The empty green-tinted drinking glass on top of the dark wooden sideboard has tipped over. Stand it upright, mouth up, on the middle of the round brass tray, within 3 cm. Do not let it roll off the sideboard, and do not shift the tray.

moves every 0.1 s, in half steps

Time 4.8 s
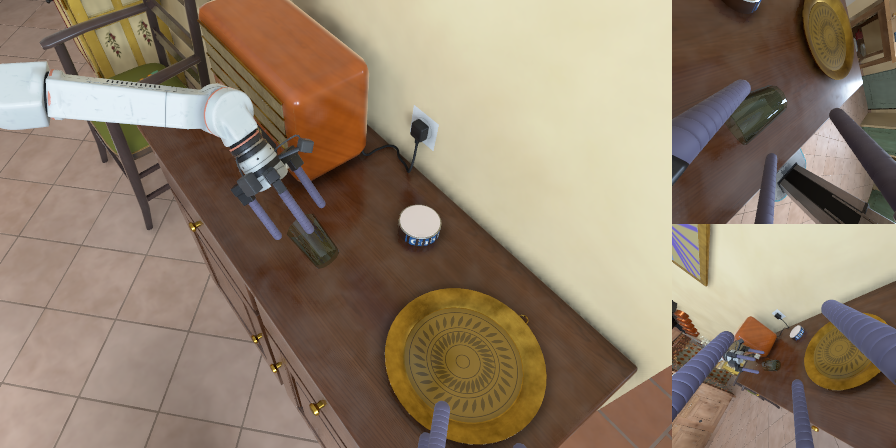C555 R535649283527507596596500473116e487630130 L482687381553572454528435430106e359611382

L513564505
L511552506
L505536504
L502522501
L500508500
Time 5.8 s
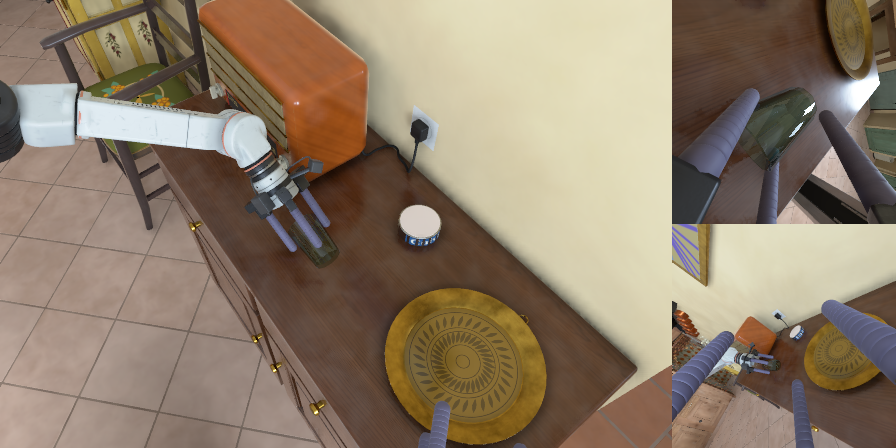C555 R536650283527507596596500473116e487630130 L485701382553572454528435430080e364618382

L496498499500500500460
L496498499500500500460
L498498499500498500460
L498498499500500500460
hold
hold
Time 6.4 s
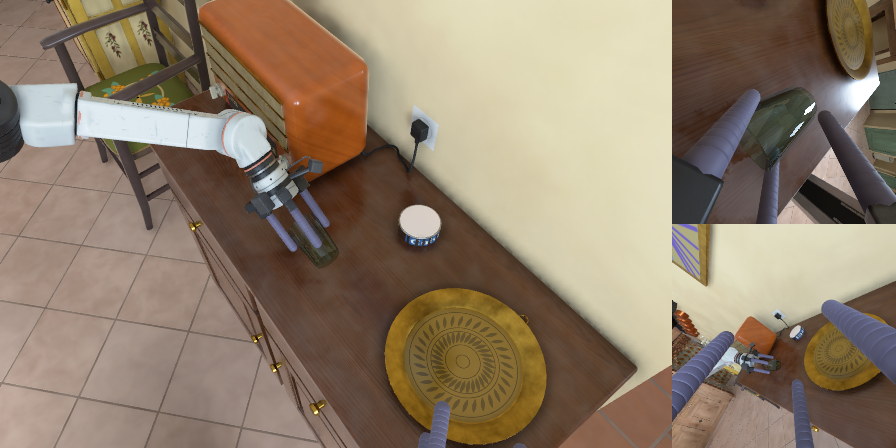C555 R536650283527507596596500473116e487630130 L485701382553572454528435430079e364618382

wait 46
L499492497503502497500
L501486496508506495500
L507476494514510490500
L510468489520514486500
L516464485524516486500
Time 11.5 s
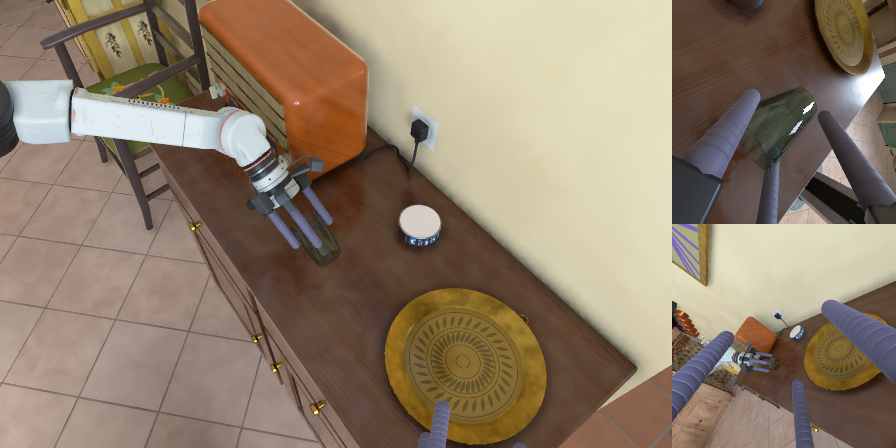C555 R536650283527507596596500473116e487630130 L487697381554573458518441421079e363616382

L520466480526518486500e510474495
L526468475529520485500
L532468471529520485500
L535470468528520487500
L536474464528522487500
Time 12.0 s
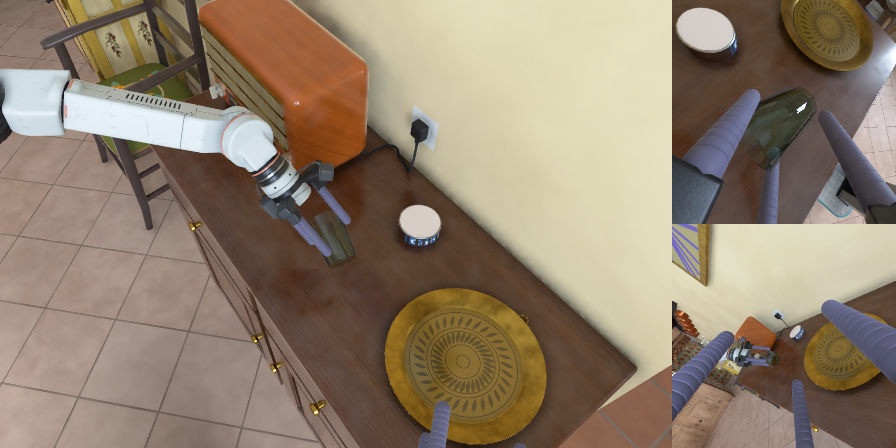C555 R536650283527507596596500473116e487630130 L495689374557575468496463407079e366609381

L540478461528522487500
L543478458528520489500
L546480455529520489500
L547484453529522489500
L547484453529522489500
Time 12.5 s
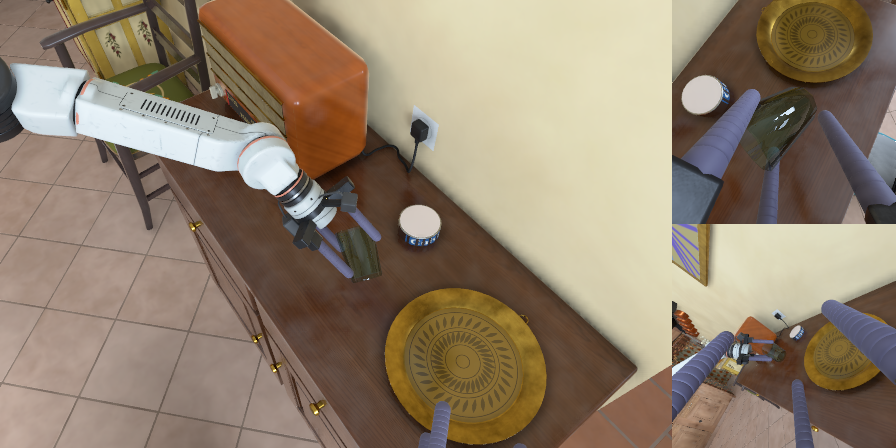C555 R536650283527507596596500473116e487630130 L508684363560577477473492404079e376603377

L549486452529520489500
L550490450529520491500e561474467
L549492452529522491500e562474463
L551494453529522491500e561482463
L549496452529522491500
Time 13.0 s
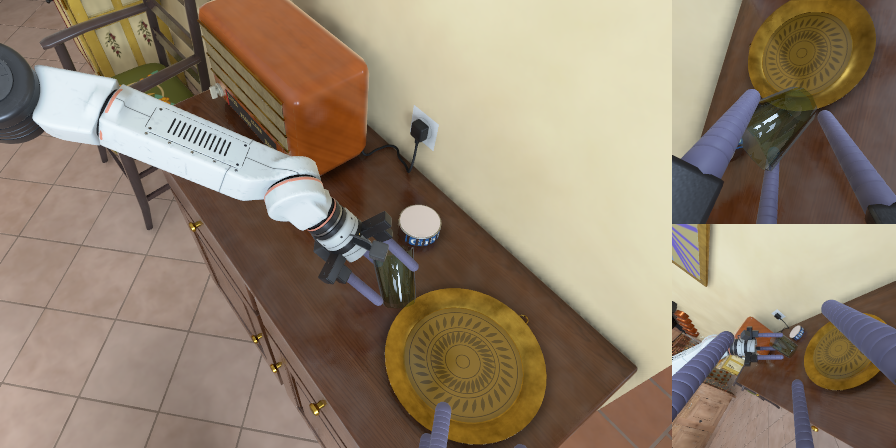C555 R536650283527507596596500473116e487630130 L523682349562577486454521414079e392596368

L549498452530522494500
L547498453530520494500
L544502454530520494500
L544504456530522494500
L540506459530522494500
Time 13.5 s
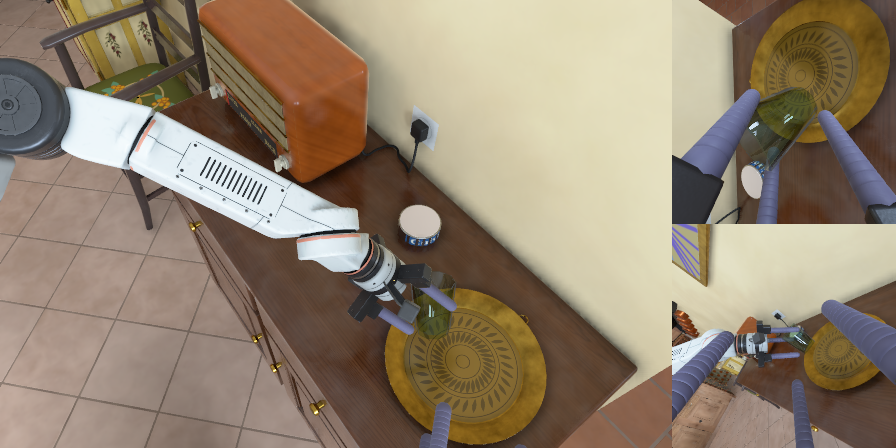C555 R536650283527507596596500473116e487630130 L537684336564577495439546435079e408592354

L539508463529520496500
L536508466531520496500e551498442
L531512469531520496500e547498441
L527512472531520496500
L523514477530520498500
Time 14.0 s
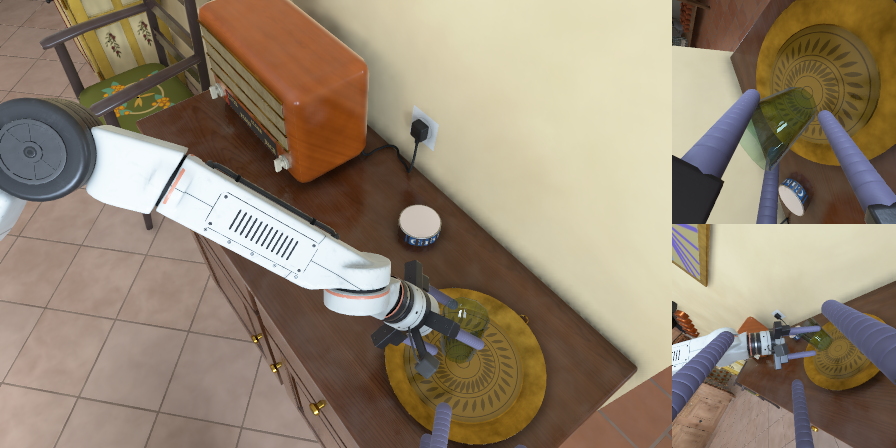C555 R536650283527507596596500473116e487630130 L548688327566575504431563465079e420591339

L517512483528518500500
L510512489524514498500
L505508493518510498500
L499504496511508500500
L498500499506504500500
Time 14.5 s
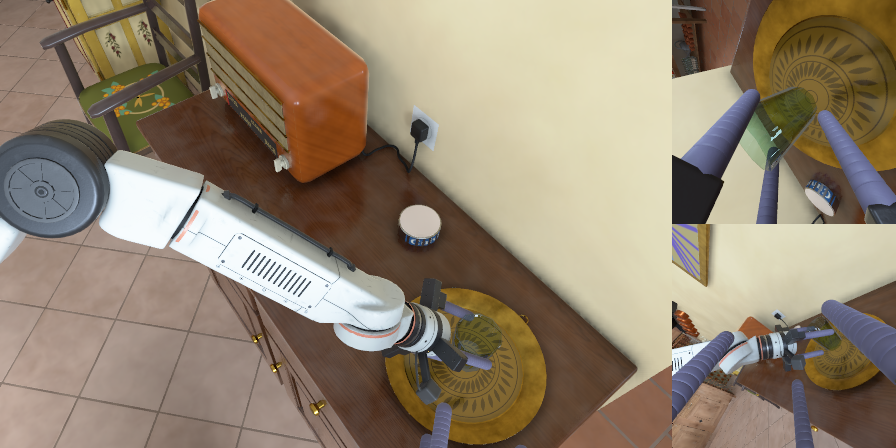C555 R536650283527507596596500473116e487630130 L552691324567573510428568488079e426591331

hold
hold
hold
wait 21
L494510498
L494522500499500497500
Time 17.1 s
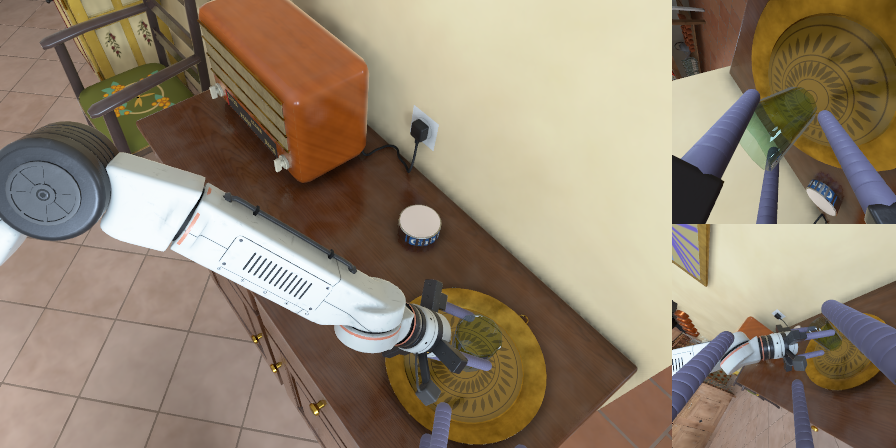C555 R536650283527507596596500473116e487630130 L551692324567573511428568488079e426592330

L494522500
L496514501500500500512
L494508500500500500500
hold
hold
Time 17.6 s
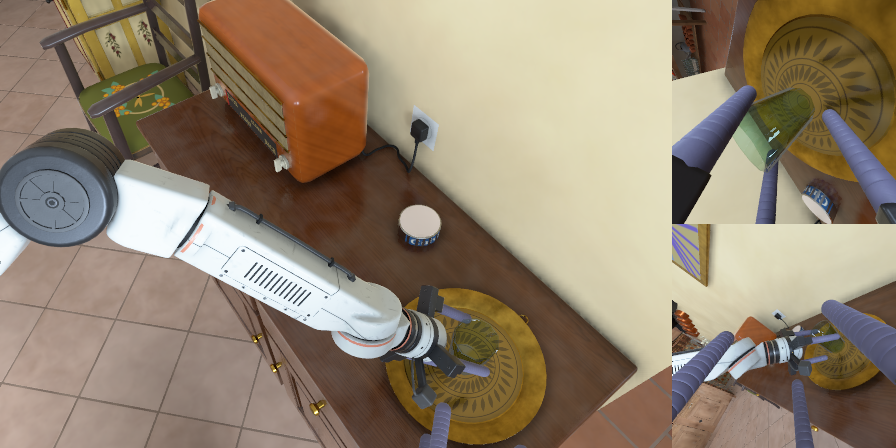C555 R536650283527507596596500473116e487630130 L551696324568573510428569488092e427594330

L496496501
L488488498
L478476496500500500517
L463458495
L451440493500500500509e468438499
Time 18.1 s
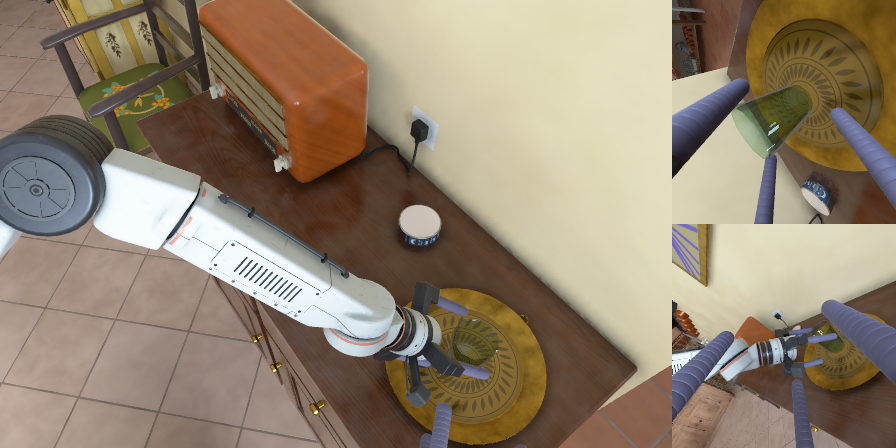C555 R536650283527507596596500473116e487630130 L547692323568573511428568488109e424588330

L444426490
L440420491
L443422492
L454430492
L466448494
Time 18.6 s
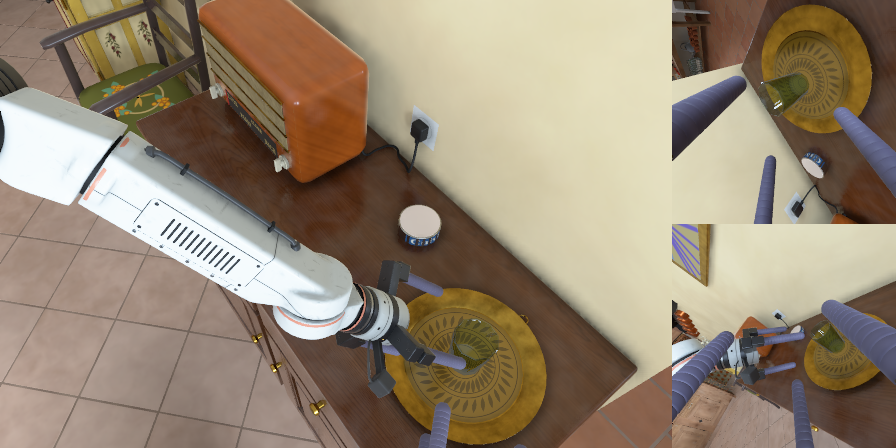C555 R536650283527507596596500473116e487630130 L533671321568573511428569488116e410569331

L478470496
L488486498
hold
hold
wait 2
L496498501
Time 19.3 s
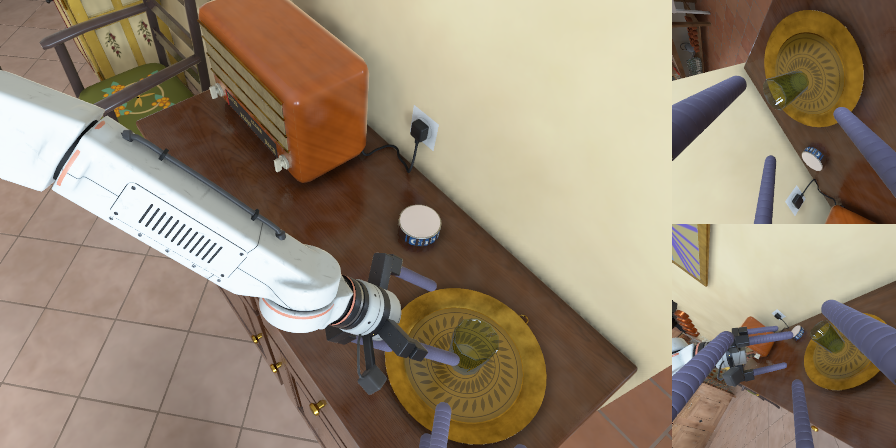C555 R536650283527507596596500473116e487630130 L531667321567573511428568488116e407566332

L495498502
hold
L496498501
hold
hold
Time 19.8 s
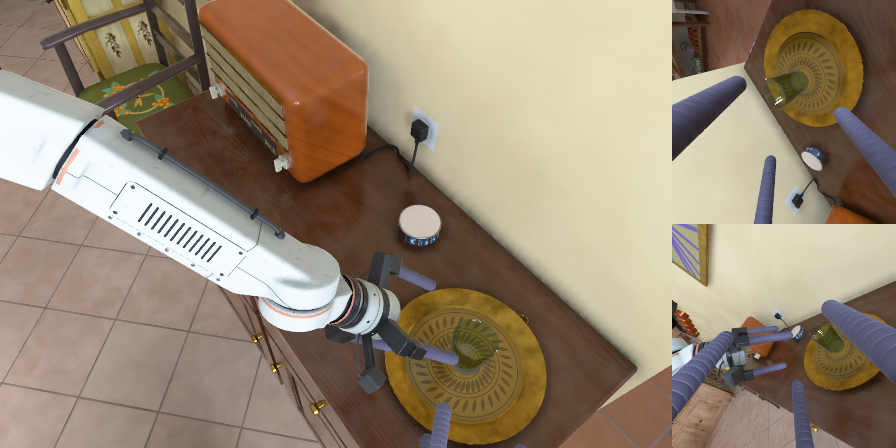C555 R536650283527507596596500473116e487630130 L531667321567573511428568488116e407566332

hold
L496498501
hold
hold
hold
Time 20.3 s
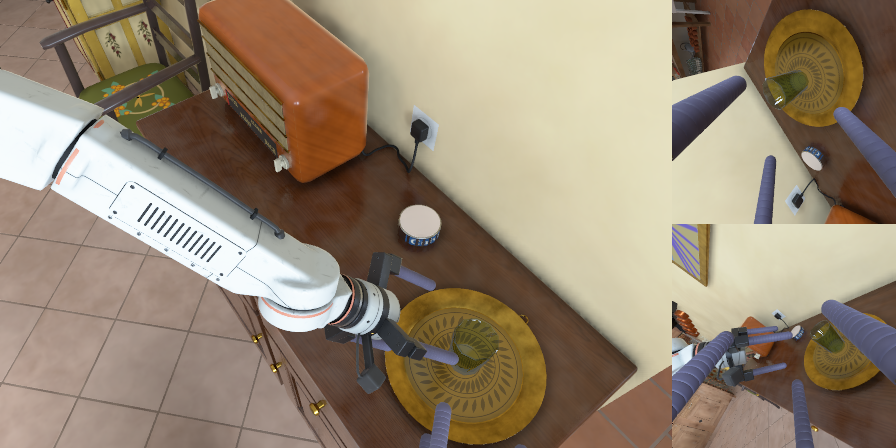C555 R536650283527507596596500473116e487630130 L531667321567573511428568488116e407566332

done
